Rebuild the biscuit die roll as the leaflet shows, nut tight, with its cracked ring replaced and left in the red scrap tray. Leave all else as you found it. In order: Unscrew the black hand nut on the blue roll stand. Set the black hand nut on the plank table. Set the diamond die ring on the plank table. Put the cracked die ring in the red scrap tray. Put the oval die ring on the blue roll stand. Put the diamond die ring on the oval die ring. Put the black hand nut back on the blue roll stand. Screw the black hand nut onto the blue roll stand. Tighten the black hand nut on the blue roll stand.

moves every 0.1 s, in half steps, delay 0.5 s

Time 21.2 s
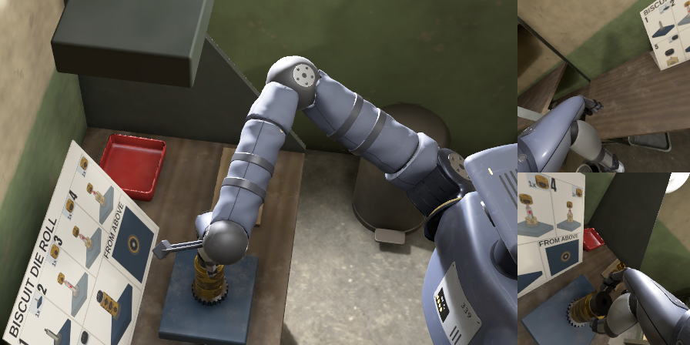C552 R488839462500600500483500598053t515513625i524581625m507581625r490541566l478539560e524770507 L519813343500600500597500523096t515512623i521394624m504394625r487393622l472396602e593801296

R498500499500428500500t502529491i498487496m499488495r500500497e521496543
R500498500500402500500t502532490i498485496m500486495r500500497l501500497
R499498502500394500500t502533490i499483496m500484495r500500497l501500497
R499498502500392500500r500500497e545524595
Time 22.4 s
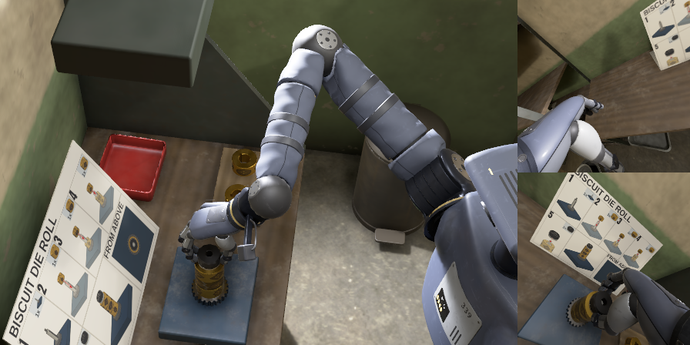C552 R488839462500600500401500510038t516519624i524572625m506573625r490540559l479539554e538777536 L519813343500600500597500523096t515512623i521394624m504394625r487393622l472396602e593800296

R497500501498416499500
R499500502498414499500r499501499l500501499
R499498502499412497500
R497500501499404497500
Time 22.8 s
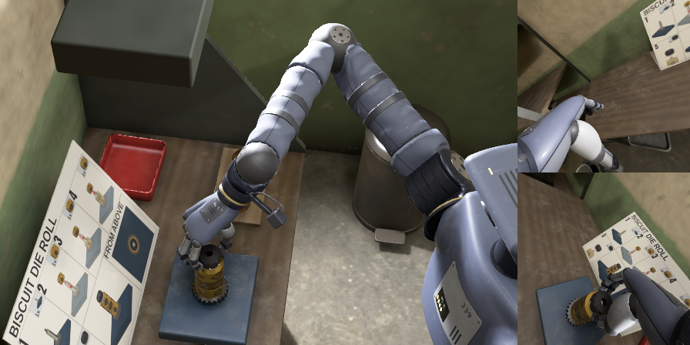C552 R488839462500600501418501443038t516520624i524573625m506573625r490541557l479540552e546787547 L519813343500600500597500523096t515512623i521394624m504394625r487393622l472396602e593801296

R497500501499396497500e440504446
R500498500499392497500
R498498499501392498500e433494422
R498498499501392498500
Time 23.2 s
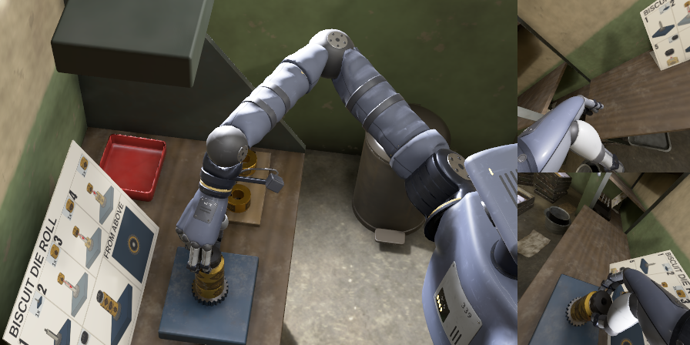C552 R488839462499600501467500406038t516520624i525573625m506573625r490542556l478542551e544792547 L519813343500600500597500523096t515512623i521394624m504394625r487393622l472396602e593801296

R500498500501394498500
R500498500501400498500e452496419
R500498500503414499500
R500498500503448499500
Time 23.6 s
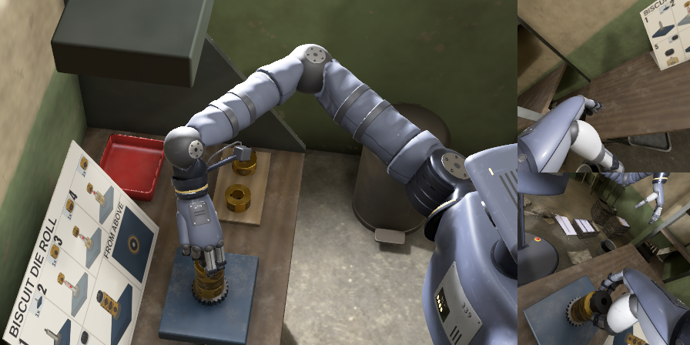C552 R488839462499600500539501408038t516520624i525573625m506573625r490543556l478542551e532793537 L519813343500600500597500523096t515512623i521394624m504394625r487393622l472396602e593800296

Rt500532490i497482496r500501500
hold
hold
Rt500525494i499487497m500488497
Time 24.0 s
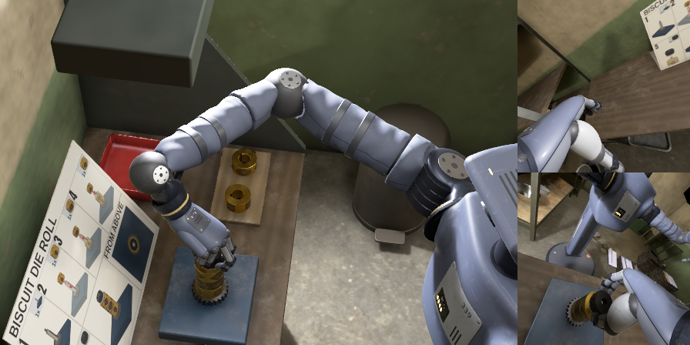C552 R488839462499600499592500461038t516520624i524573625m506573625r490543556l478542551e521793521 L519813343500600500597500523096t515512623i521394624m504394625r487393622l472396602e593801296

R498500499500502500500t500509499i500495499m500496499
R498500499500508500500t500499500i500501500m500501500
R500500500500520500500t500498500i500502500m500502500
R500500500500554500500t500497500i500503500m500502500e518496536
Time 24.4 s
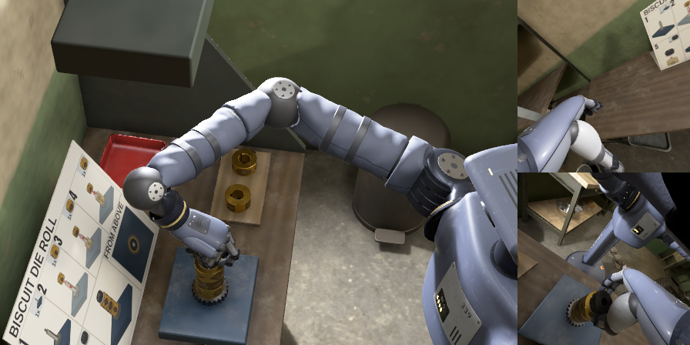C552 R488839462500600500599500483038t516520624i524573626m506573625r490543556l478542551e519793516 L519813343500600500597500523096t515512623i521394624m504394625r487393622l472396602e593801296

R500500500500588500500t501496500i500504500m500503500
R501498503500604500500t500494500i499506500m500506500r500498503l501498503
R501498503500608500500t500496500i500504500m500504500r500499503l501497505e556500582
R500500500497608501500r500498506l500499503
R501500498497608501500r500499504l500499505
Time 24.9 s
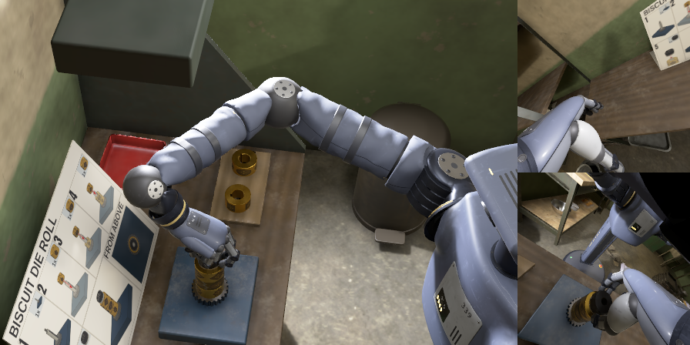C552 R488839462500600500597500476042t515518625i524575626m506576625r490543556l478542551e519793517 L519813343500600500597500523096t515512623i521394624m504394625r487393622l472396602e593801296

R502500501498608499500i500499500r500500502e566498565
R502498501499604502500r500500502l501499504
R502498501499596502500t500501500r500500502l501500502e549480534
R501498498497588501500r500500502
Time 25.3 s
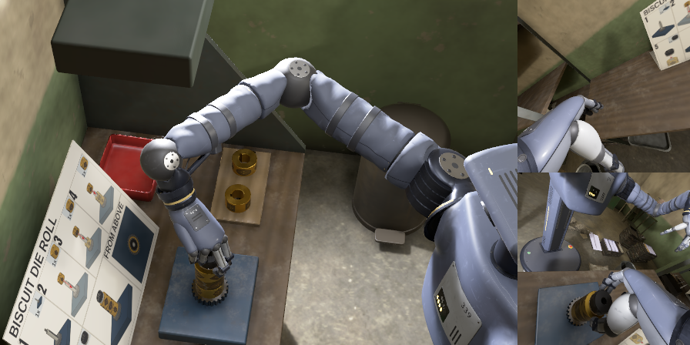C552 R488839462500600501559501419053t515513625i524581626m506581625r490542558l478540553e528793531 L519813343500600500597500523096t515512623i521394624m504394625r487393622l472396602e593800296

R501498498497584501500r500500502
R503500499500582500500
R500500500500584500500e496488494
R500500500500588500500r500499501e478492480
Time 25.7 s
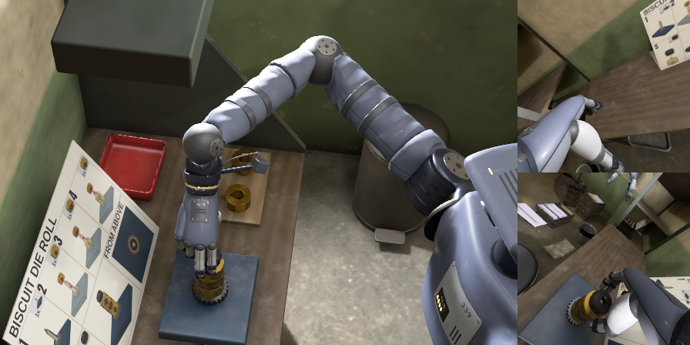C552 R488839462500600501484501401054t515512625i524581626m506581625r490541562l478539558e541792545 L519813343500600500597500523096t515512623i521394624m504394625r487393622l472396602e593801296

R498500499500594500500
R498500499500600500500
R501500498502604501500
R501500498502608501500e442450412
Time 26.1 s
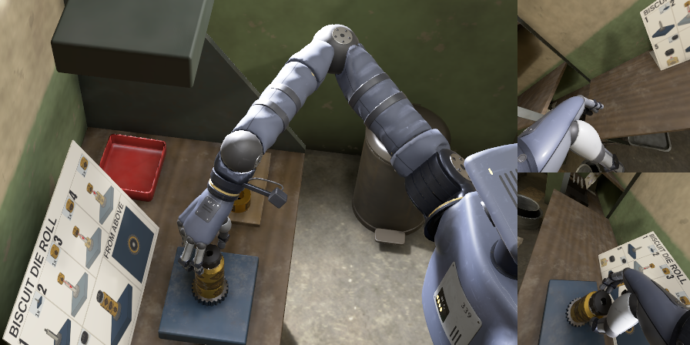C552 R488838462500600500429500429053t515513625i524581626m506581625r490541565l479539560e547788548 L519813343500600500597500523096t515512623i521394624m504394625r487393622l472396602e593801296

R498500499502610501500
R500500500501610498500e448464402
R500500500501608498500
R503500499501604498500e468472412
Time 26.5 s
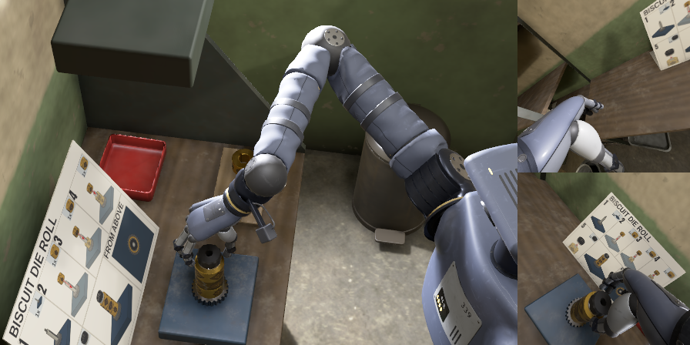C552 R488838462500600499401500490053t515513625i524581626m506581625r490540566l479539560e540784541 L519813343500600500597500523096t515512623i521394624m504394625r487393622l472396602e593801296

R503502499502596496500e480470420
R501498498501570498500e490474441
R500498500501534498500
hold
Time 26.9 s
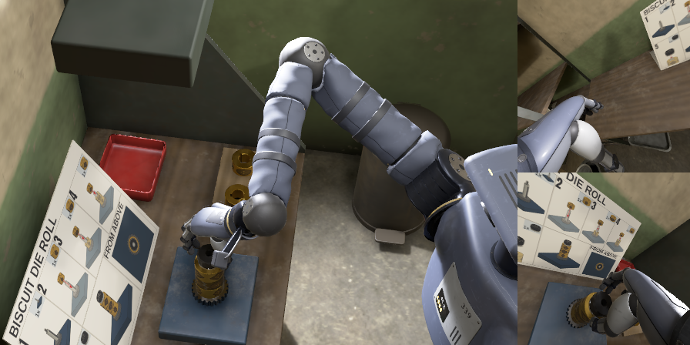C552 R488838462499600499423500564053t516513625i524581626m506581625r490540566l479539560e529775523 L519813343500600500597500523096t515512623i521394624m504394625r487393622l472396602e593801296

R501502503500500500500
hold
hold
R501500498500498500500t499508500i500491500m500492500
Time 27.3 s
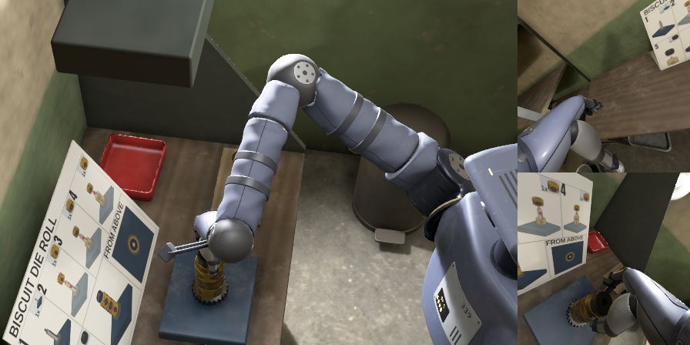C552 R488838462500600500479500598053t516513625i524581626m506581625r490540566l479539560e524770507 L519813343500600500597500523096t515512623i521394624m504394625r487393622l472396602e593800296

R500500500500494500500t499512500i500488500m501488500
R500500500500488500500t500512500i500487500m501488500
R500498500500478500500t501504499i499496499m500498499
R500500500500446500500t501517496i498492498m499493497r500501498l500500498
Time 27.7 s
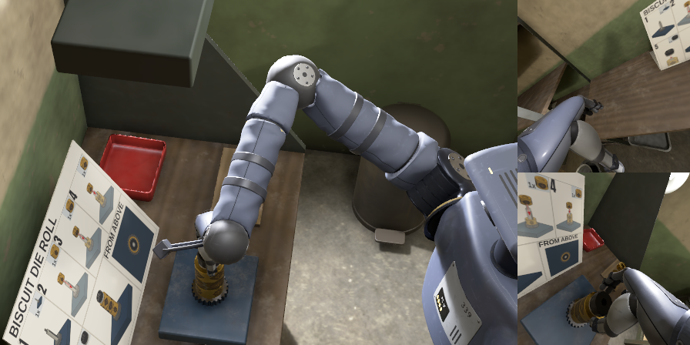C552 R488839462500600500482500598053t516513625i524581626m506581625r490540566l479539560e524770507 L519813343500600500597500523096t515512623i521394624m504394625r487393622l472396602e593800296

R501500498500412500500t502530491i498486496m499488495r500500497e526500557
R500498500500396500500t502533490i498484496m500486495r500500497l501500497
R501498503500394500500t502534489i498481495m500483494r500500497e542518590
R499498502500394500500r500500497l501501497
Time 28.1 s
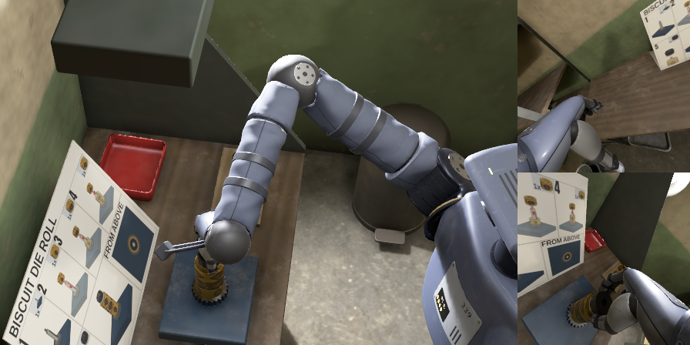C552 R488838462500600500478500598040t515518625i525573626m507574626r490540566l479539560e525770507 L519813343500600500597500523096t515512623i521394624m504394625r487393622l472396602e593800296

R499498502500392500500r500500497e553542596
R499498502498392499500m500484495r500500497l500500498
R499498502498394499500r500501497l500500498
R499500502500402500500e543550562
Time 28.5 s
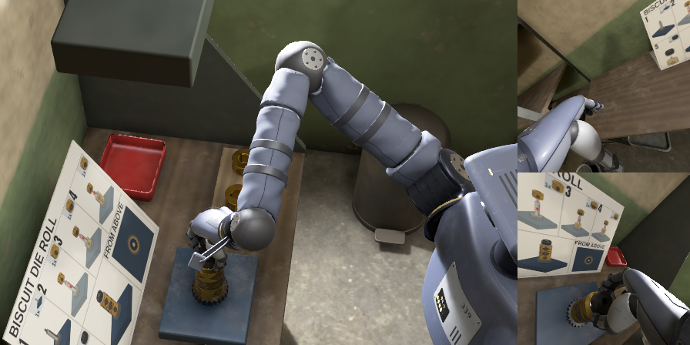C552 R488839462500600500430500571038t516520624i524572626m506573625r490540563l479539557e529770518 L519813343500600500597500523096t515512623i521394624m504394625r487393622l472396602e593801296

R499500502499410502500
R499498502498414499500r500501498l500501498
R497500501498416499500
R497500501498418499500
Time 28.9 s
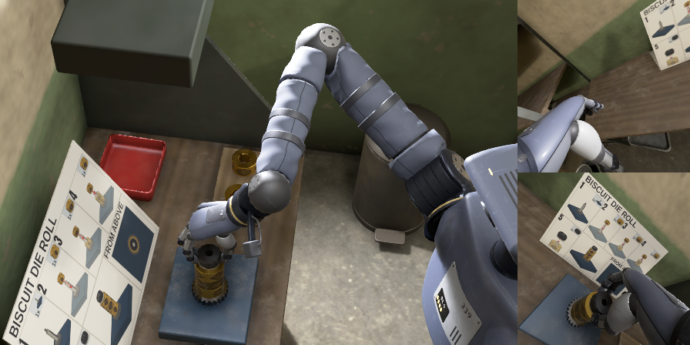C552 R488839462500600501400500510038t516520625i524572626m506573625r490540560l479540554e539779538 L519813343500600500597500523096t515512623i521394624m504394625r487393622l472396602e593801296

R497498503499416497500t501534489r499502499l500501499
R497500501499412497500
R497500501499408497500
R497498501499400497500e446502453
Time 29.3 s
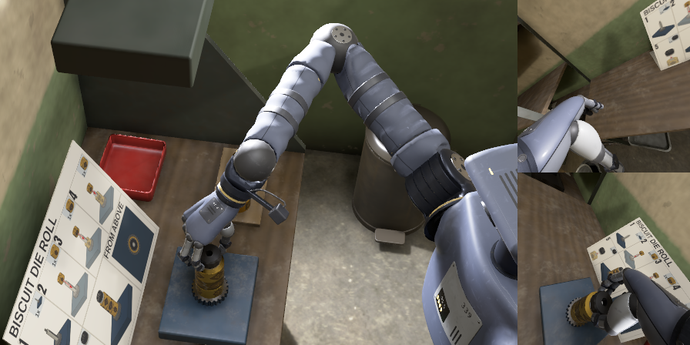C552 R488838462500600501423500436038t516520625i524572626m506573625r490541557l479540552e546788547 L519813343500600500597500523096t515512623i521394624m504394625r487393622l472396602e593801296

R497500501499394497500
R497500501501392498500
R498498499501392498500e435494418
R496498498501392498500
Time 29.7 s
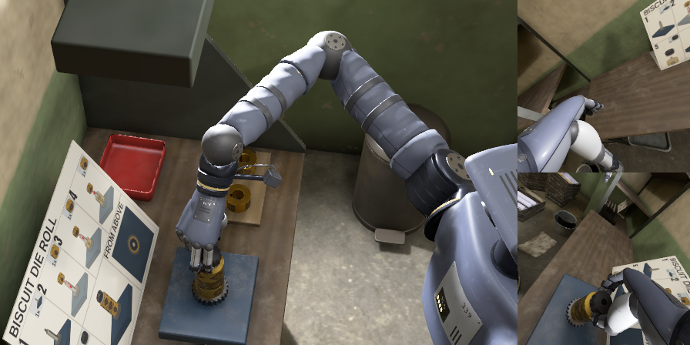C552 R488838462499600501475501403038t516520625i524572626m506573625r490543556l478542551e543792546 L519813343500600500597500523096t515512623i521394624m504394625r487393622l472396602e593801296

R498498499501396498500
R498498499501404498500e458496424
R498498499501430498500
R499498497503466499500t500533489
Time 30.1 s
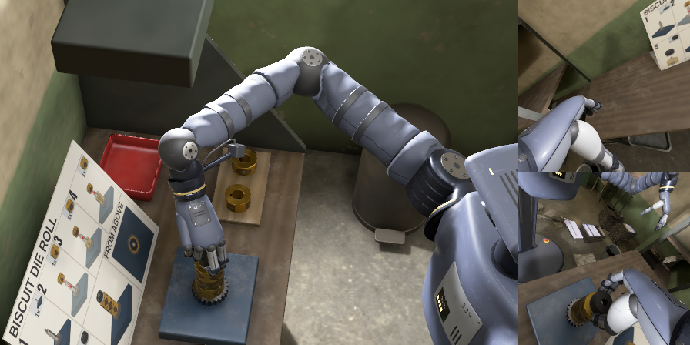C552 R488838462499600500548501412038t516520625i524572626m506573625r490543556l478542550e531793535 L519813343500600500597500523096t515512623i521394624m504394625r487393622l472396602e593800296

hold
hold
hold
Rt500517496i499491498m500491497
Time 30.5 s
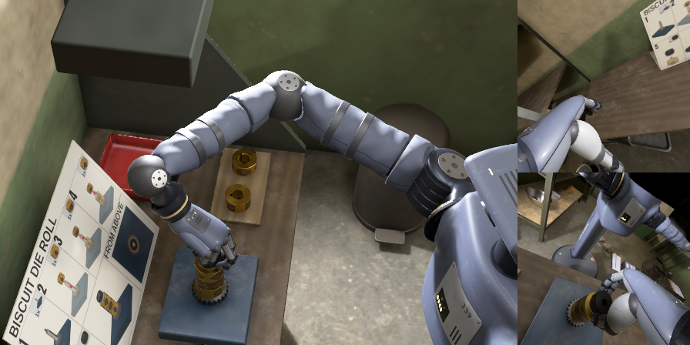C552 R488838462499600499595500469038t516520624i524572626m506573625r490543556l478542550e521793519 L519813343500600500597500523096t515512623i521394624m504394625r487393622l472396602e593801296

R499498497500504500500t501500500i500499500m500499500
R499498497500510500500t500499500i500501500m500501500
R499498497501522498500t500498500i500502500m500502500
R498500499501554498500t500497500i499503500m500503500
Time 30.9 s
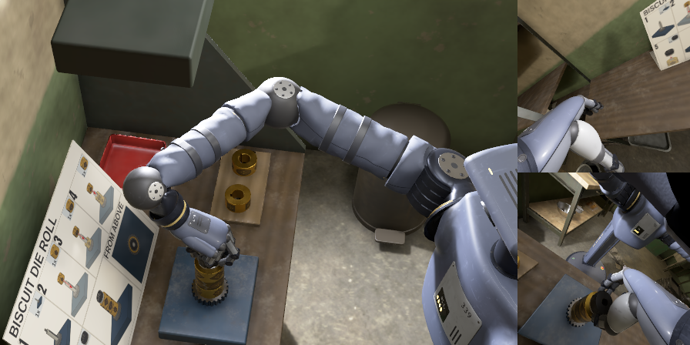C552 R488838462500600500599500484038t515520624i524572626m506573626r490543556l478542550e519792515 L519813343500600500597500523096t515512623i521394624m504394625r487393622l472396602e593801296

R500500500500588500500t500493500i499507500m500507500r500499502l500499501e534500564
R501500503500606500500t500494500i499507500r501496504l501498505
R502498501500608500500t500497500i500504500m500503500r500499505l500499504e558498583
R502500501500608500500i500500499r500499503l501498504
R501498498498608499500t500501500r500501504l501499504e567498574
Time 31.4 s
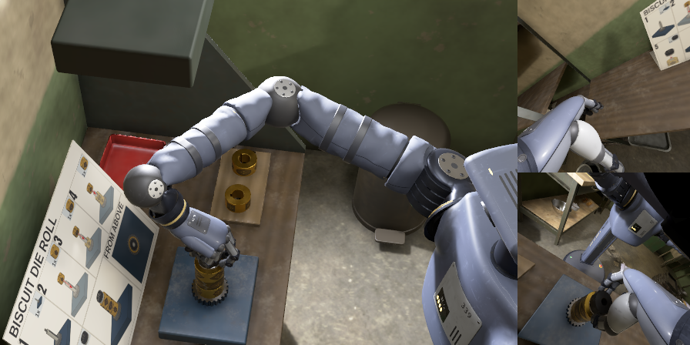C552 R488838462500600500597500476043t516518625i525575626m506576626r490543556l478542550e519792517 L519813343500600500597500523096t515512623i521394624m504394625r487393622l472396602e593801296

R502498501498608499500r500501504l501499504
R502498501497604501500r500501503e561490552
R503500499497596501500r500500502
R501500498499588502500l500500501e535482521
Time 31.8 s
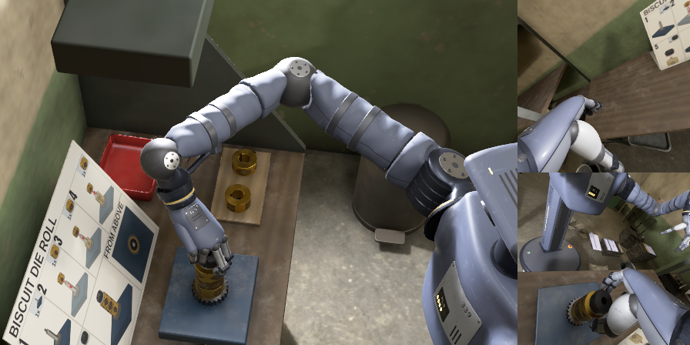C552 R488838462500600501559501419055t515512625i524582626m506582626r490540560l478540554e528793531 L519813343500600500597500523096t515512623i521394624m504394625r487393622l472396602e593800296

R501500498500584500500r500499501
R501498498500584500500
R500500500500584500500r500499501e496490494
R500500500500588500500e478498484
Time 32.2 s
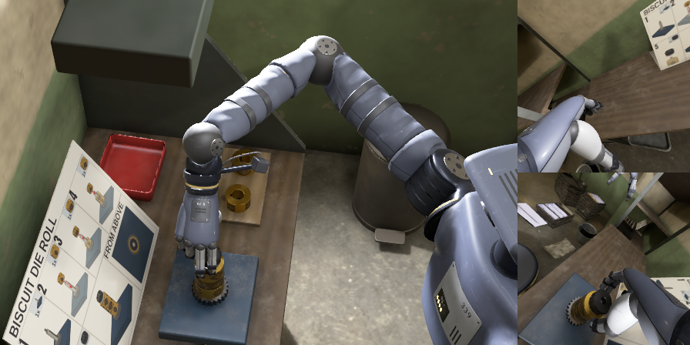C552 R488838462500600501485501401054t515512625i524581625m506582626r490542564l479539559e541792545 L519813343500600500597500523096t515512623i521394624m504394625r487393622l472396602e593801296

R500500500500594500500
R498500499500600500500
R498500499500604500500e448448428
R501500498502608501500
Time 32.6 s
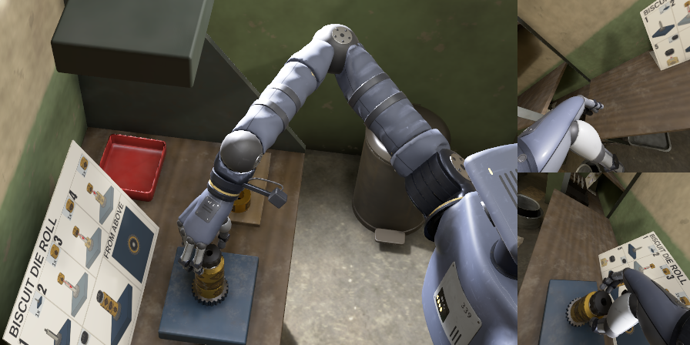C552 R488838462500600501429501429054t515512625i524581625m506582626r490541566l479539560e546788548 L519813343500600500597500523096t515512623i521394624m504394625r487393622l472396602e593801296

R500498500502610501500e444452402
R500500500503610499500
R500500500501608498500e455476405
R501502498502604496500e468472411
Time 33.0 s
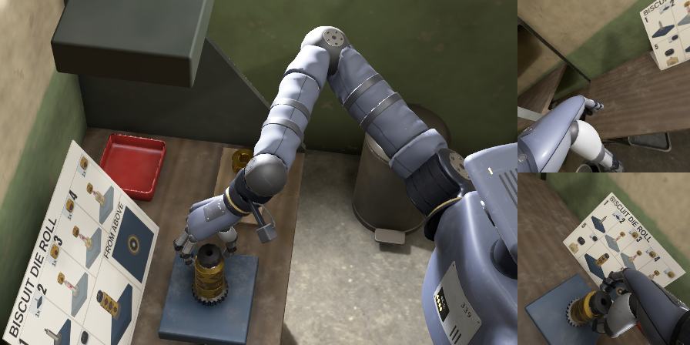C552 R488838462500600499401500489054t515512625i524581625m506582626r490540566l479539560e540784541 L519813343500600500597500523096t515512623i521394624m504394625r487393622l472396602e593800296

R502500501502596496500e480470420
R501498498503570499500e489476443
R501498498502534501500
R502500501500508500500
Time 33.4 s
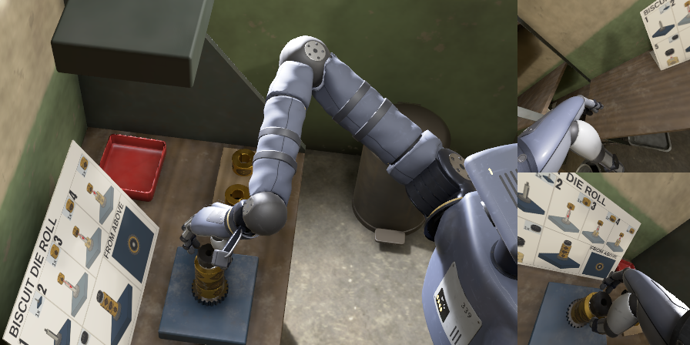C552 R488838462499600499423500563054t515512625i524581625m506582626r490540566l479539560e529775523 L519813343500600500597500523096t515512623i521394624m504394625r487393622l472396602e593800296

hold
hold
R500500500500498500500t500508500i500492501m500491500
R499500502500496500500t500512500i500488501m500487500
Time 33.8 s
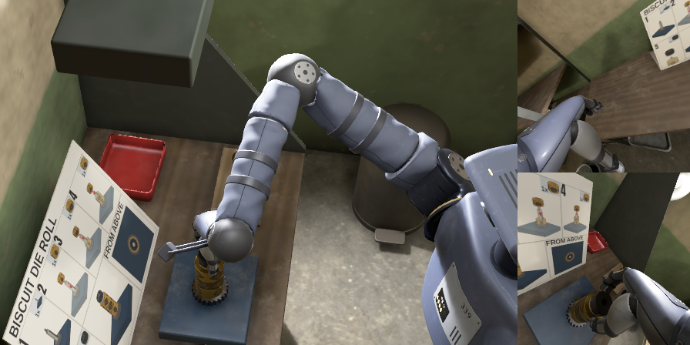C552 R488838462500600500474500597054t515512625i524581625m506582626r490540566l479539560e525770507 L519813343500600500597500523096t515512623i521394624m504394625r487393622l472396602e593800296

R499500502500490500500t500512500i500488500m500487500
R500500500500478500500t500500499i500498499m500498499
R500500500500444500500t500513497i499494498m500494497r500500499l500500499
R500500500500412500500t501526493i498488497m500489495r500500497l501500497e527498559
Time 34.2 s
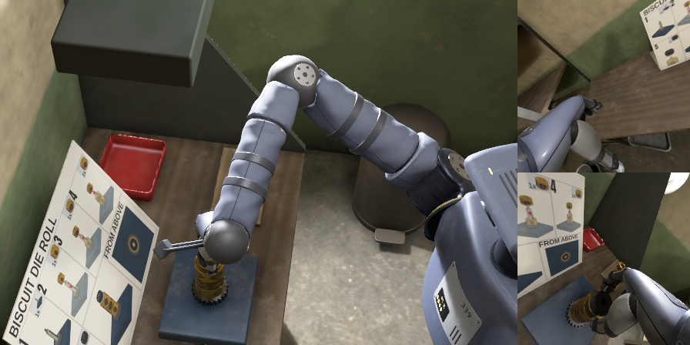C552 R488838462500600500482500598054t515512625i524581625m506582626r490540566l479539560e524769506 L519813343500600500597500523096t515512623i521394624m504394625r487393622l472396602e593801296

R500498500500396500500t502534490i498483496m500484494
R500498500500394500500r500500497l501501497e541518587
R499498502498392499500t502533490i498483496m500484495r500500497l501500497
R499498502498392499500r500500497l500500498e554542599
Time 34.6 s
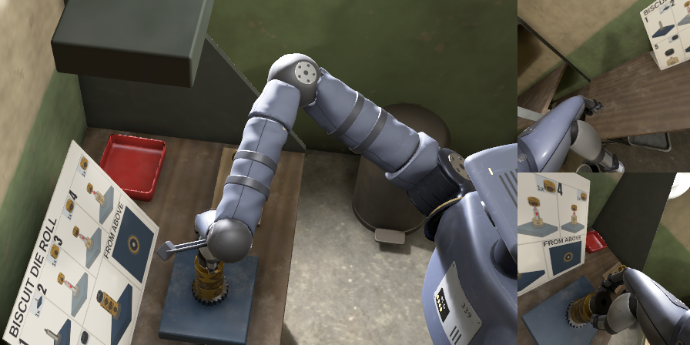C552 R488838462500600500474500597041t516517625i524573626m506573627r490540566l479539560e525769508 L519813343500600500597500523096t515512623i521394624m504394625r487393622l472396602e593801296

R499498502500392500500r500500497l500500498
R502500501499394502500
R499500502497402501500t501534489r500501497l500501498
R499500502498410499500e532540542
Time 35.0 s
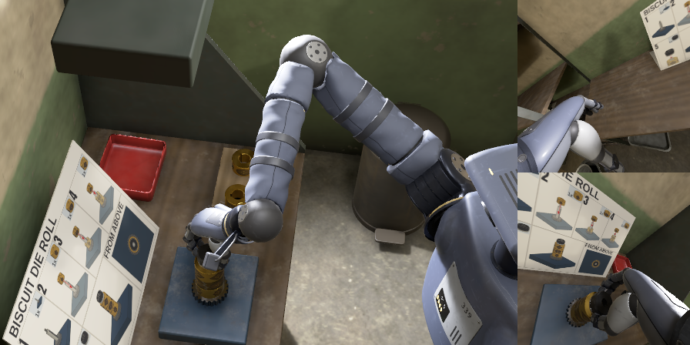C552 R488838462500600500417500556038t516519624i524572625m506572625r490540563l479539557e531771523 L519813343500600500597500523096t515512623i521394624m504394625r487393622l472396602e593801296

R499500502498414499500
R499500502498416499500m500484494r499501499l500501499
R499500502498418499500
R499500502499416497500
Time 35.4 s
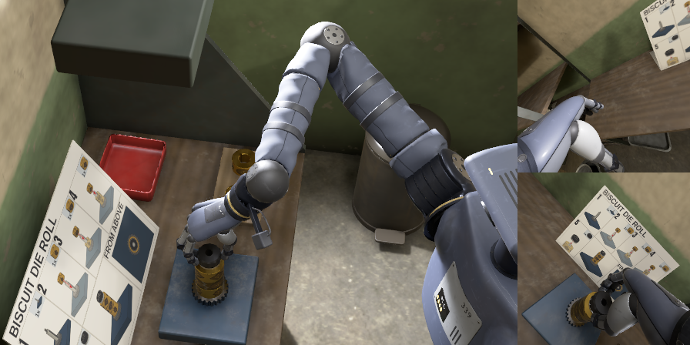C552 R488838462500600501402500481038t516519624i524572625m506572625r490540559l479539554e542782542 L519813343500600500597500523096t515512623i521394624m504394625r487393622l472396602e593800296

R497500501499412497500t500533490r500501499l500501499
R497500501501406498500
R499500502500400500500
R497500501499394497500e439500439
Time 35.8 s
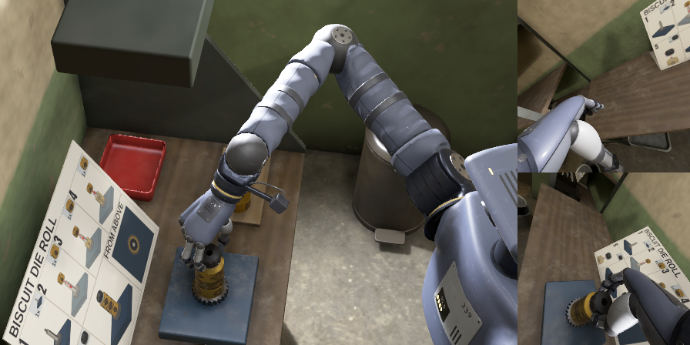C552 R488838462500600500434500425038t517519624i524572626m506572626r490541557l479540552e546789548 L519813343500600500597500523096t515512623i521394624m504394625r487393622l472396602e593800296

R497500501499392497500
R497498501501392498500
R497500501501392498500e440498416
R497500501501396498500
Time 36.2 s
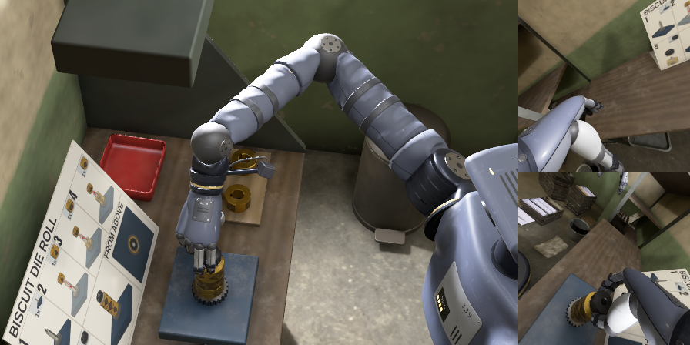C552 R488838462499600501492501400038t517520624i524573626m506573626r490542556l478542551e540792544 L519813343500600500597500523096t515512623i521394624m504394625r487393622l472396602e593800296

R498498499503406499500e460492425
R498498499503432499500
R498498499503466499500
R498498499501490498500
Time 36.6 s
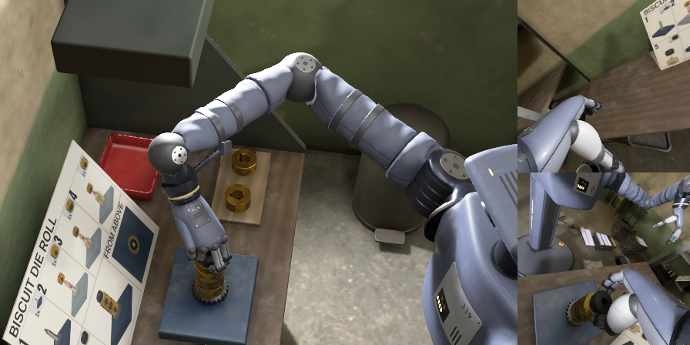C552 R488838462499600500565500424038t516520624i524573626m506573626r490542556l478542551e528793531 L519813343500600500597500523096t515512623i521394624m504394625r487393622l472396602e593801296

hold
hold
Rt500517496i499491498m500491497
R498500499502504501500t501500500i500499500m500499500
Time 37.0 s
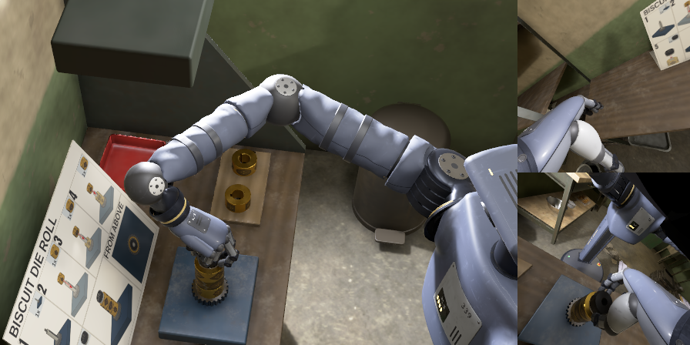C552 R488838462499600500598500479038t516520624i524573626m506573626r490542556l478542551e520792516 L519813343500600500597500523096t515512623i521394624m504394625r487393622l472396602e593801296

R498500499502510501500t500498500i500501500m500501500
R500498500500522500500t500497500i500502500m500502500
R500500500500554500500t500497500i500503500m500503500e516498535
R500500500501588498500t500493500i499507500m500507500r500499502l500499501
R499498502500606500500t500495500m500505500r500497503l501497503e547500579
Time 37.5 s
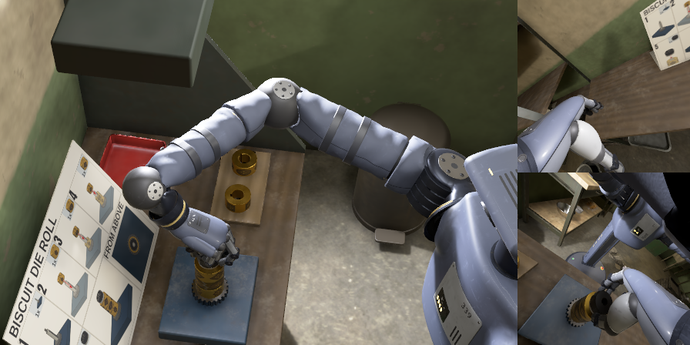C552 R488838462500600500599500484038t516520624i524573626m506574626r490542556l478542551e519792515 L519813343500600500597500523096t515512623i521394624m504394625r487393622l472396602e593801296

R502498501498610499500t499497500i499503500r500499506l500499504
R502498501498608499500t499500500m500500499r500500504l500499503e563502581
R502500501498608499500r500499503l500501504
R500500500498608499500t500501500r500500502e566496565
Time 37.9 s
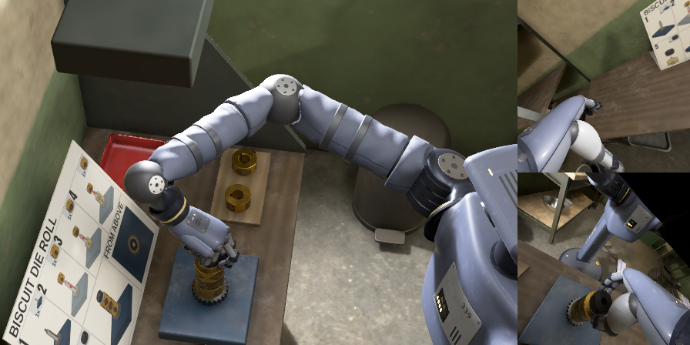C552 R488838462499600500593501465045t516517624i524576626m506577626r490542556l478542551e521792519 L519813343500600500597500523096t515512623i521394624m504394625r487393622l472396602e593801296

R503500499498604499500i500499499r500500502
R503498499498596499500r500500502l500500501e550482536
R501498498500590500500r500500502
R501498498499584502500r500500502
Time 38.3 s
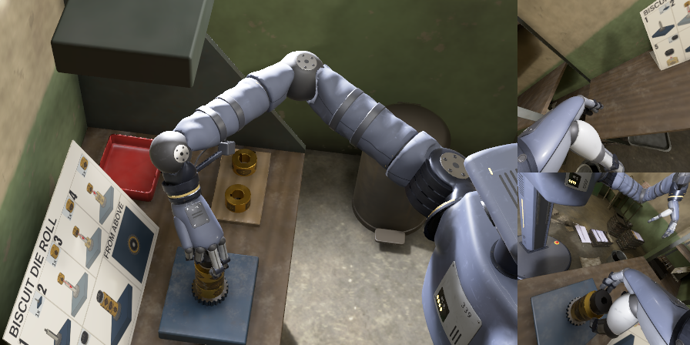C552 R488838462500600501542501409055t515512624i523582626m506581626r490540561l478540555e532793536 L519813343500600500597500523096t515512623i521394624m504394625r487393622l472396602e593801296

R501500498499582502500l501499502
R500500500500584500500l501499501e496490494
R500500500500588500500e479494483
R498500499500594500500
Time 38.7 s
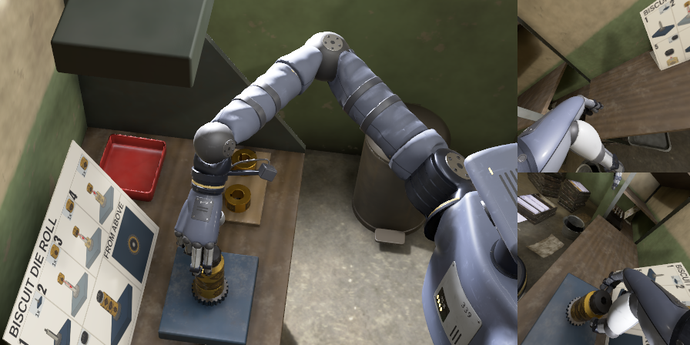C552 R488838462500600500468501405053t515513624i523580625m506581625r490540564l478541558e543791546 L519813343500600500597500523096t515512623i521394624m504394625r487393622l472396602e593800296

R498500499500600500500
R501500498500606500500
R501500498503608499500l500500501e442446412
R498500499503608499500
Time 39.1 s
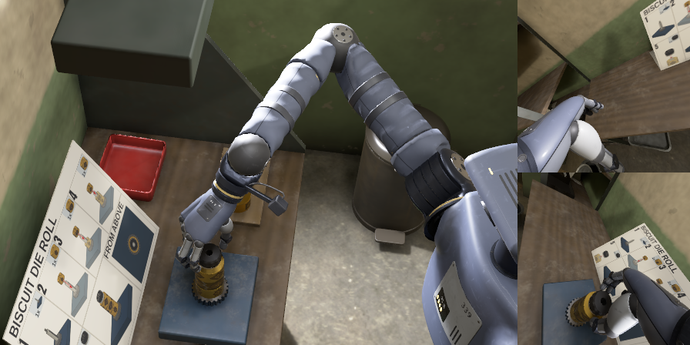C552 R488838462500600500419500441053t515513624i523581625m506581625r490540566l479540559e546788547 L519813343500600500597500523096t515512623i521394624m504394625r487393622l472396602e593801296

R500500500503608499500e450462403
R500500500503610499500
R500500500501604498500e468472411
R503502499501596498500e481470422
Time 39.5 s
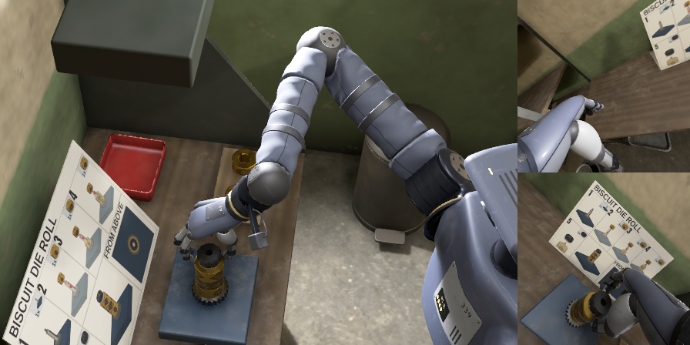C552 R488838462500600499400500499053t515513624i523581625m506581625r490540566l479539559e537782538 L519813343500600500597500523096t515512623i521394624m504394625r487393622l472396602e593801296

R503498499501570498500e489476443
R503498499501534498500
hold
hold
